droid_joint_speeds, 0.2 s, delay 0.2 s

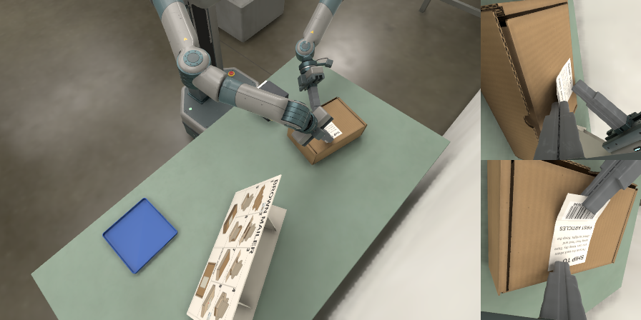R joints 80 33 -86 53 111 -56 28, 854 -233 93, 32 52 -79, 22 78 59, 0. L joints 84 8 -115 86 -1 -37 24, 765 -177 94, 71 -59 -39, 40 -11 91, 0. Torso joints 691. Base. Camera 1021 -838 1000, -34 32 -88, 75 66 -5

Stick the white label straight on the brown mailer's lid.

[-0.01, -0.01, 0.01, -0.03, 0.01, -0.01, -0.02, 1.00, 0.30, -0.06, -0.13, 0.20, 0.63, -0.24, -0.11, 0.93, 0.000, 0.000, 0.000, 0.00]
